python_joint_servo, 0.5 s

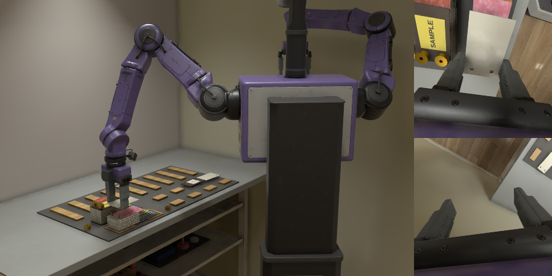R joints 143 19 60 82 102 113 -167, 483 -75 462, 0 0 -100, 0 100 0, 94. L joints 153 37 -80 127 68 -28 6, 72 562 100, 0 0 -100, -65 -76 0, 55. Torso joints 825. Base. Camera -1448 280 678, 97 -1 -24, -1 -100 -1
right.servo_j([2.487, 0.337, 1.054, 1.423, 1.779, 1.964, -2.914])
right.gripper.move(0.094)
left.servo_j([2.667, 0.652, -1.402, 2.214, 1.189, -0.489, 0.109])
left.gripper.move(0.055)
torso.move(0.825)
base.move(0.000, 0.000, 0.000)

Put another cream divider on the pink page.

left.servo_j([2.681, 0.704, -1.405, 2.192, 1.209, -0.458, 0.083])
left.gripper.move(0.047)
